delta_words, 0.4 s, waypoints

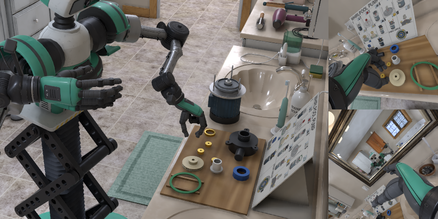R -127 492 963, 74 4 67, 67 -6 -74, 96, tips 15 -12 123, 21 106 124, 4 106 125, -13 107 122, -28 104 102. L 133 934 1404, 2 99 -11, -100 2 -7, 23, tips 15 -28 124, 23 -66 125, 6 -66 125, -10 -40 66, -21 -39 60. Base. Camera 1077, 2 51 86, 100 -4 0

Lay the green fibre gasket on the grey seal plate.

R right 0 L left 72 down 70 near 108 tipaway 7 cw 21 open 1t500500500i500500500m500500500r500500499l500500500 B500500500
